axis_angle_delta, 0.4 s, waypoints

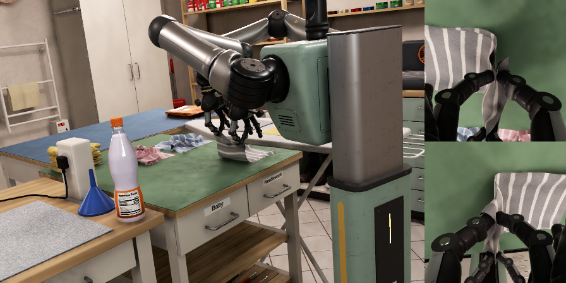R 538 60 973, -11 -7 -99, 22 -97 5, 0, tips 0 -9 145, 23 86 142, 0 6 146, -23 78 145. L 422 41 953, 17 0 -99, -20 98 -3, 1, tips 0 11 145, 23 -85 142, 0 -8 146, -23 -84 142. Base. Camera -897 941 1347, 84 -50 -24, -53 -84 -10

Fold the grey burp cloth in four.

right position: 0.8 -4.1 0.4; rotation: -0.41 -0.10 -0.90 1.4; thumb: 0.0 1.2 -0.5; index: 0.0 0.0 0.0; middle: 0.0 -1.7 -0.8; ring: 0.0 0.0 0.0
left position: 0.5 -3.3 0.3; rotation: -0.49 -0.33 -0.80 1.7; gripper: 0.0; thumb: 0.0 -0.6 -0.2; index: 0.0 0.0 0.0; middle: 0.0 0.7 -0.2; ring: 0.0 0.1 0.0
base: 0.0 0.0 0.0
